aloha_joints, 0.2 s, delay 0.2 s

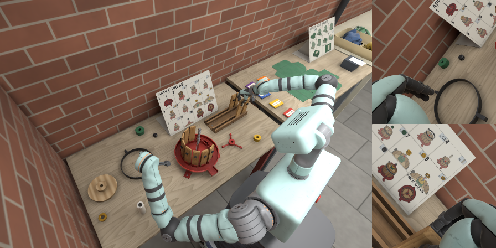R joints 110 95 -119 107 82 -40 61, 525 -408 186, 0 0 -100, 100 -5 0, 7, tips 13 28 104, 18 47 105, 3 47 105. L joints 42 39 12 110 96 -134 52, 524 318 243, 0 0 -100, -96 30 0, 81, tips 13 10 103, 18 -89 104, 3 -90 105. Torso joints 220. Base. Camera 79 527 1092, 46 -46 -76, -68 -73 3
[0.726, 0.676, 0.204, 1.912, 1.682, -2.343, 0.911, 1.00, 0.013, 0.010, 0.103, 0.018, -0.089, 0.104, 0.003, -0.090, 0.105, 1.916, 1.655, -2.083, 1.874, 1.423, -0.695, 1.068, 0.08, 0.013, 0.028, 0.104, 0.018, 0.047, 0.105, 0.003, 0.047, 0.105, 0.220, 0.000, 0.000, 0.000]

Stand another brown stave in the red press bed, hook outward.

[0.726, 0.675, 0.204, 1.912, 1.681, -2.343, 0.910, 1.00, 0.013, 0.010, 0.103, 0.018, -0.089, 0.104, 0.003, -0.090, 0.105, 2.009, 1.575, -2.079, 2.109, 1.308, -0.765, 1.252, 0.00, 0.014, 0.038, 0.101, 0.017, 0.040, 0.102, 0.003, 0.044, 0.103, 0.221, 0.000, 0.000, 0.000]
